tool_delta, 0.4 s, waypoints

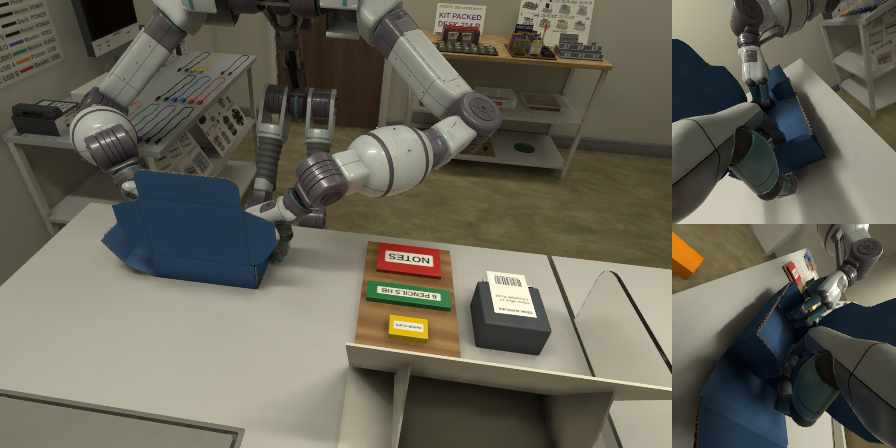R -363 646 721, -8 90 -44, 98 -1 -20, 0, tips 26 45 133, 30 63 135, 9 55 79. L -145 650 732, -8 100 -1, 100 8 -1, 46, tips 22 -23 153, 30 -87 154, 6 -92 154. Base. Camera 681, 2 61 79, 100 -3 0

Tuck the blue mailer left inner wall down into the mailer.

R500500502501501500501t502509496i500490493m500500500 L500501500496501500489t500492499i500503500m500504499 B500500501
